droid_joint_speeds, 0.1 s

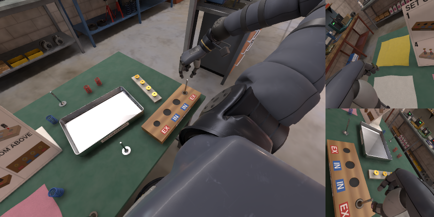R joints 24 123 -60 109 -19 43 90, 320 -499 154, -1 0 -100, 71 71 -1, 15, tips 15 25 124, 15 68 126, 7 43 74, -10 40 66, -21 39 59. L joints 76 112 -69 119 73 -68 47, 370 560 241, 0 0 -100, -82 -57 0, 96, tips 15 12 123, 21 -106 124, 4 -106 125, -13 -107 122, -28 -104 102. Torso joints 723. Base. Head -50 55. Camera 96 -55 574, 37 -44 -82, -77 -64 0

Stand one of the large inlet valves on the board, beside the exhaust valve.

[-0.08, 0.16, 0.30, 0.02, 0.04, 0.14, 0.21, 0.84, 0.000, 0.000, 0.000, 0.000, 0.000, 0.000, 0.000, 0.000, 0.000, 0.000, 0.000, 0.000, 0.000, 0.000, 0.000, 0.00, 0.00, -0.01, -0.01, 0.00, 0.01, -0.01, 0.00, 0.000, 0.000, 0.000, 0.000, 0.000, 0.000, 0.000, 0.000, 0.000, 0.000, 0.000, 0.000, 0.000, 0.000, 0.000, 0.001, 0.000, 0.000, 0.00, 0.00, 0.00]
